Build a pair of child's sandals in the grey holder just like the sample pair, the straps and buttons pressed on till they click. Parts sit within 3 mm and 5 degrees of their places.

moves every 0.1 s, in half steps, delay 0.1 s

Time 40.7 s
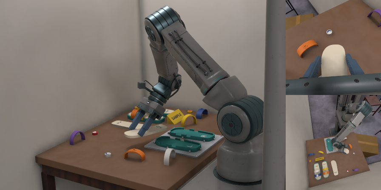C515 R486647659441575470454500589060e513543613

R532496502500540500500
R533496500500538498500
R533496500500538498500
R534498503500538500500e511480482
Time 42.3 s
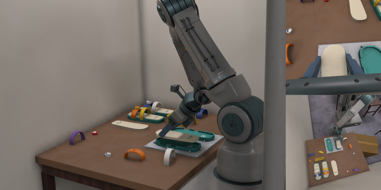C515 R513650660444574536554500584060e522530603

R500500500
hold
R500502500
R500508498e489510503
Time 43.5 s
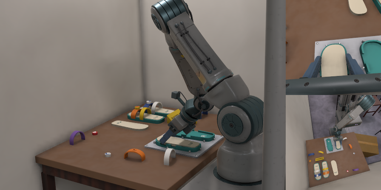C515 R514655660444574537556500583060e518535607

hold
hold
R500502500500500500514
hold
hold
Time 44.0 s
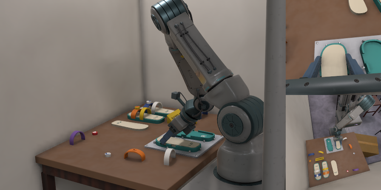C515 R514656660445575537556500583072e518535607

hold
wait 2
R498482501500494500500
R495466505499486498500
R491464512497476495500
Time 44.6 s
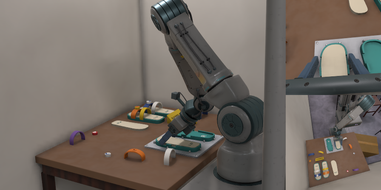C515 R513655660444575536554500584074e518534607

R488476515496468493500
R485486517496464491500
R487490517498462491500
R487494517498460491500
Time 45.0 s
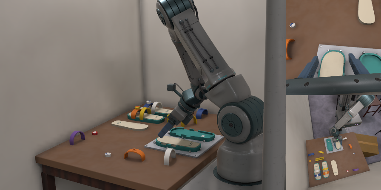C515 R511649663442578522536500593074e522531605

R487496517498462491500
R487498517498462491500
R488498515498462491500e483524518
R487500517500462492500e481526518
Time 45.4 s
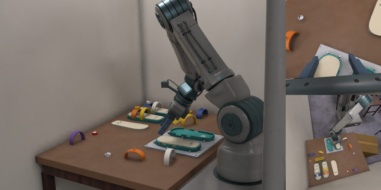C515 R508648667443582505509500600074e521534609

R487500517500462492500
R489500518502462492500
R491500520502462492500
R489502518502462490500
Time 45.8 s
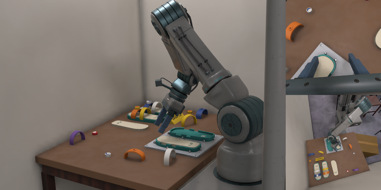C515 R506648670449585490482500598074e518539613

R489502518502462490508
R489502518504462493500
R491500520504462493500
R491500520504462493500
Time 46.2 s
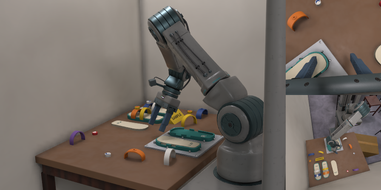C515 R504648674458588479456500590082e515545616

R490502522506462493500
R490502522506462493500e484528512
R491502520506462493500e483528510
R491502520508462494500
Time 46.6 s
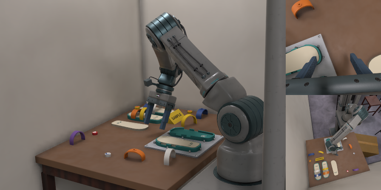C515 R502649679469591472433500574082e513550620

R492502523508462494500
R492500525507462496500
R490502524507462496500
R490502522507462496500
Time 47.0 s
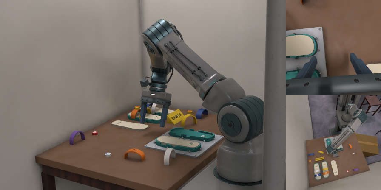C515 R500649683481594470415500553082e511555622

R490502522509462496500
R490502524509462496500
R490500524509462498500
R490502524509462498500
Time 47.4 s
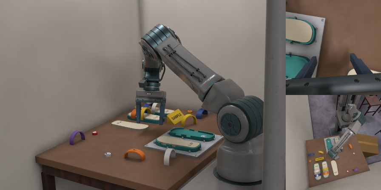C515 R498649688492596472404500529082e509559623

R490502524509462498500
R489502526508462500500
R489502526510462501500
R489502526510462501500
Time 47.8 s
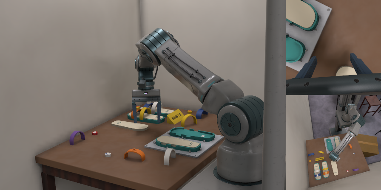C515 R496650693500597477400500501082e509562625

R487502526510462501500e491516502
R487502526508462502500
R487504526508462502500
R489502526510462502500
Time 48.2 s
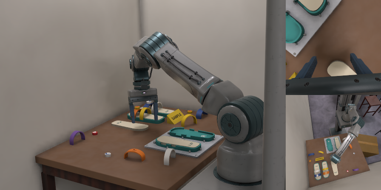C515 R493650698504599484403500474082e508565626

R487504526509462504500
R487502526507462504500
R487504526507462504500
R485506525509462504500
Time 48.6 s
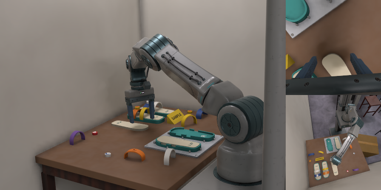C515 R491651704505599491414500449082e508567627

R486506523509462506500
R485508525507462506500
R485510525505464505500
R486514521505470505500
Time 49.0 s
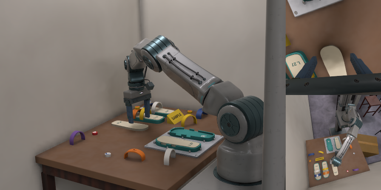C515 R488652709503600497431500428082e510569629

R490512514505476505500
R496508507
R499504504500496502500
hold
